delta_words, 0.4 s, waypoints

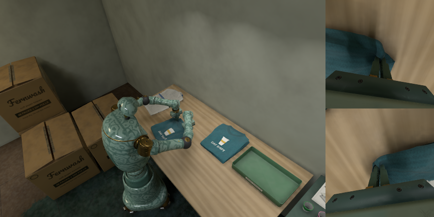R 39 1407 1199, -1 100 0, -89 -1 -46, 5. L -61 1406 1363, 0 100 1, 89 0 45, 6. Base. Camera 1428, -10 67 74, 99 14 0

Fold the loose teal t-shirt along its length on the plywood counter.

R up 3 tipaway 0 close 1 L up 3 away 1 tipleft 1 close 1 B500500500
